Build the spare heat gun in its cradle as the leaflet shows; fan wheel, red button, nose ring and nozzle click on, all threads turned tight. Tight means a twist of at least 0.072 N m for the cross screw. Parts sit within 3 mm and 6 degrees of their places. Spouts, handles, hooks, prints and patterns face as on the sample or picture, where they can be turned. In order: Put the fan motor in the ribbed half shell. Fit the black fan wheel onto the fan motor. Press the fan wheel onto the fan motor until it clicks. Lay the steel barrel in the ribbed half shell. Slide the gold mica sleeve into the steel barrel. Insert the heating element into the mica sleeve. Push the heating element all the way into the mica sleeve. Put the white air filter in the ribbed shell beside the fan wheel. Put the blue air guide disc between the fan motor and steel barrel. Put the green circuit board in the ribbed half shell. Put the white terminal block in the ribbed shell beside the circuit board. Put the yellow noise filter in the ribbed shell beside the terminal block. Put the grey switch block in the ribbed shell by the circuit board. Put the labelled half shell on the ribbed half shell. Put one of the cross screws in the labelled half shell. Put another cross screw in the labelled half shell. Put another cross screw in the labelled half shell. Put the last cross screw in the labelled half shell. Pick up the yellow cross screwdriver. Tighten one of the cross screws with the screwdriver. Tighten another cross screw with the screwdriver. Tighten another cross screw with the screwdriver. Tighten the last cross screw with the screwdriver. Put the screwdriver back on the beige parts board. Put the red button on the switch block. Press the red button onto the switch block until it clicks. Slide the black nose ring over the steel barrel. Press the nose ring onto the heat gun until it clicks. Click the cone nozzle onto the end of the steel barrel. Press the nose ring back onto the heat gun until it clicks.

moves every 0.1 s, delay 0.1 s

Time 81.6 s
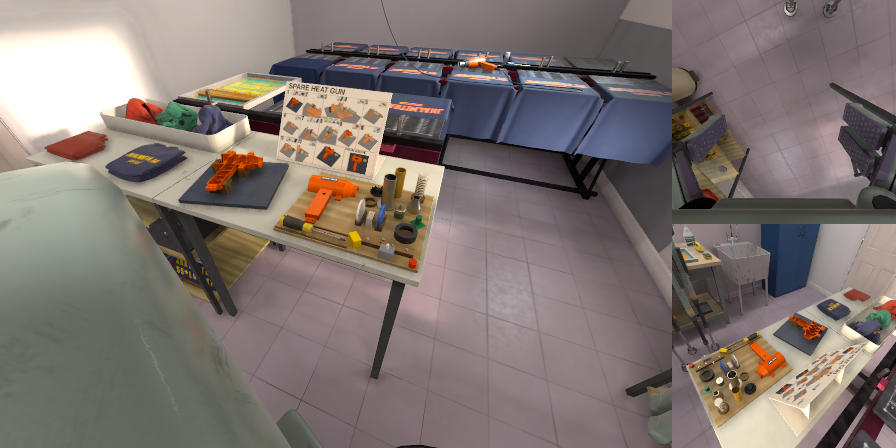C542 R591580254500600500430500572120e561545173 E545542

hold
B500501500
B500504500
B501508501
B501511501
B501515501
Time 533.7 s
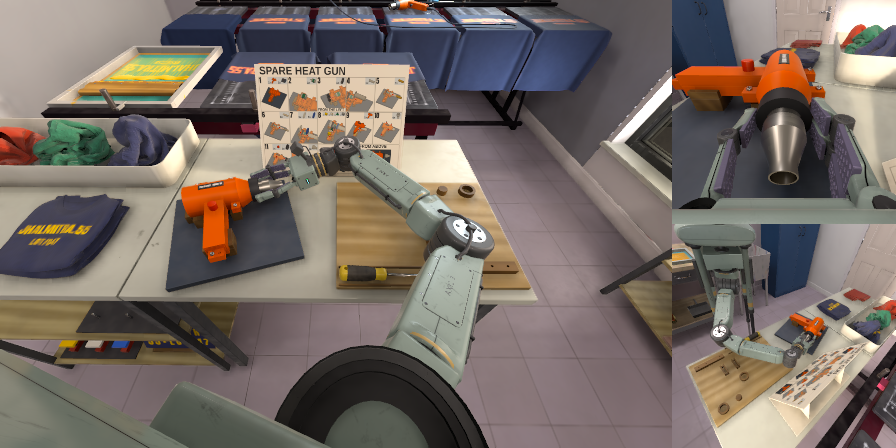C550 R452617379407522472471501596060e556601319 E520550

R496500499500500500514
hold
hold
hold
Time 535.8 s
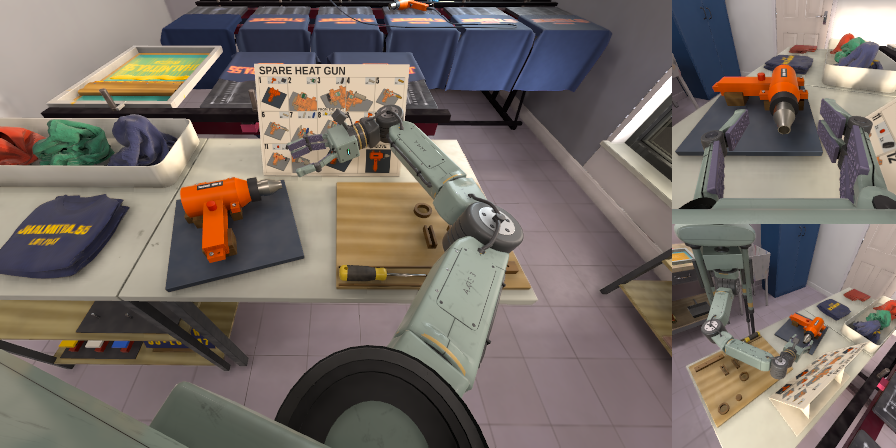C550 R477601387407523472472501596080e562590317 E520550

hold
hold
hold
hold
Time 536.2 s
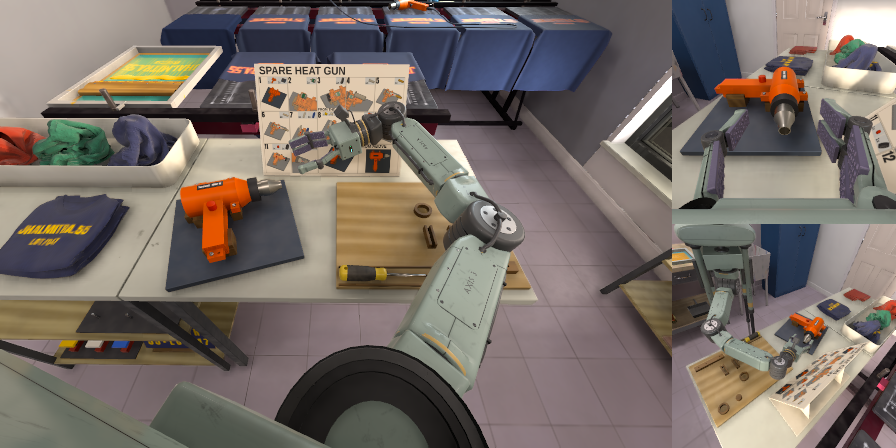C550 R479599387407523472471501596080e562590318 E520550

hold
hold
hold
hold
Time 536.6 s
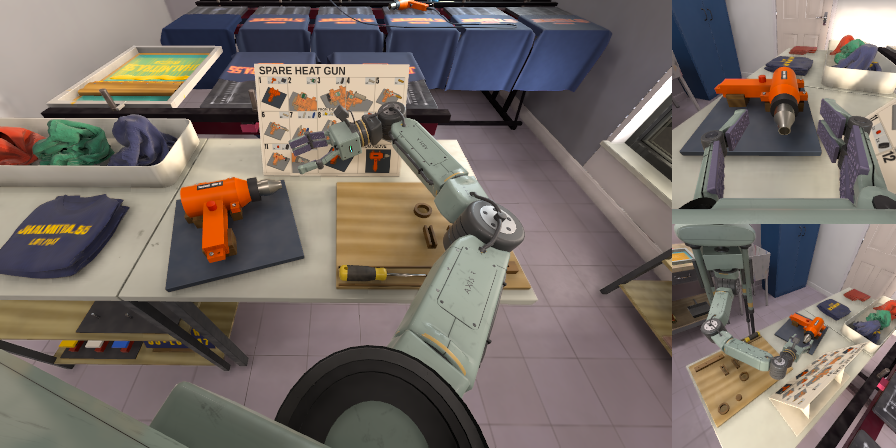C550 R478599387407523472471501596080e562590318 E520550

hold
hold
hold
hold
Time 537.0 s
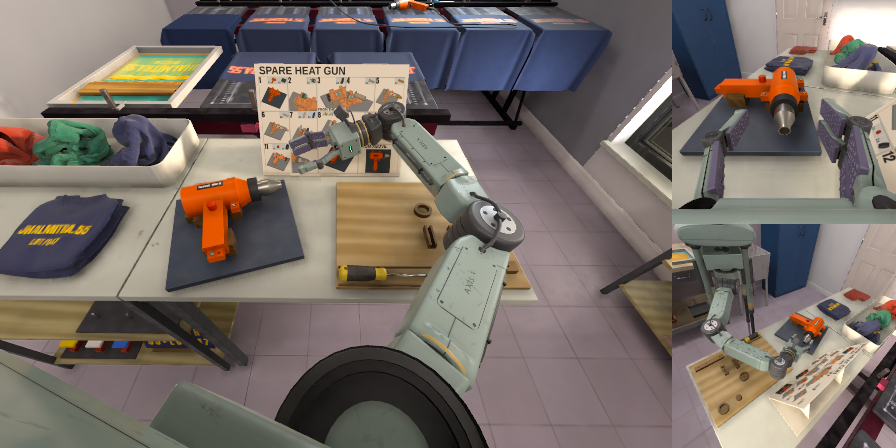C550 R478599387407523472471501596080e562590318 E520550

done
